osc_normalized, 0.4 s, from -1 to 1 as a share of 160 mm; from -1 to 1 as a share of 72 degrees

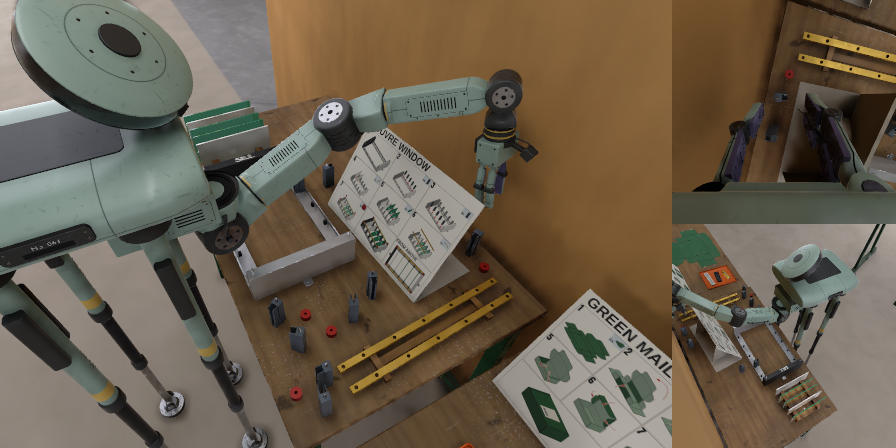R 827 -240 228, 5 -19 -98, -97 -26 0, 52. Base. Camera 167 -706 871, 32 61 -72, 89 -46 0

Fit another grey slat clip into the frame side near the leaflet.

[0.025, -0.002, -0.509, 0.003, -0.002, 0.004, 0.13, 0.000, 0.000, 0.000]
